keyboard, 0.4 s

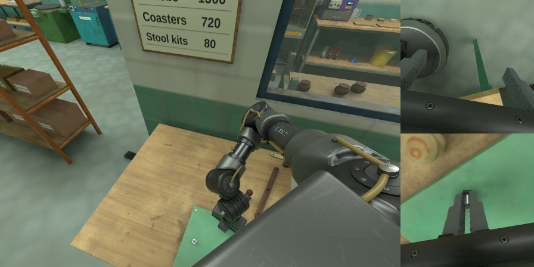R 99 729 200, 0 100 0, 80 0 -60, 8. L -530 604 -78, 0 100 0, -63 0 78, 110. Base. Camera 767, 0 72 69, 100 0 0

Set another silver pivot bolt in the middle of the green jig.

R> r1 z12
